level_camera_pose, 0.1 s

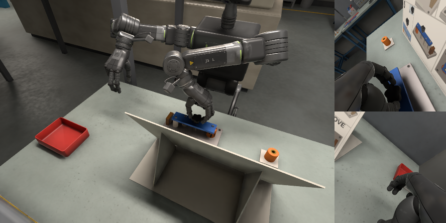R -175 433 627, 0 100 0, -44 0 -90, 62, tips 15 8 124, 24 85 126, 6 85 125, -10 40 66, -21 39 60. L 117 487 495, 0 100 -1, -94 1 34, 32, tips 14 -22 125, 25 -69 125, 6 -69 125, -10 -43 56, -22 -42 51. Base. Camera 1426, 1 68 73, 100 -1 0
R456608407500600500456500410062t500500500i500500500m500500500r500500500l500500500 L529622374500600499406501534032t500500500i500500500m500500500r500500500l500500500 B500500500

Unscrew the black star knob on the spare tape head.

L529622374500600500406500534034t502500500i500497500m500499500l501501501
